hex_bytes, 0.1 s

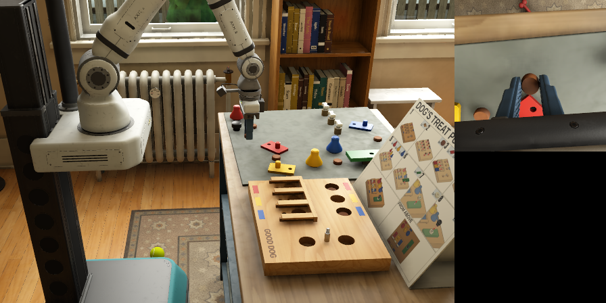R 69 695 1504, 0 100 0, -11 0 99, 23. Base. Camera 751, 0 45 89, 100 0 0

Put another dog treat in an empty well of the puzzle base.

7A36E77DF7FA7FE945CE0800800800
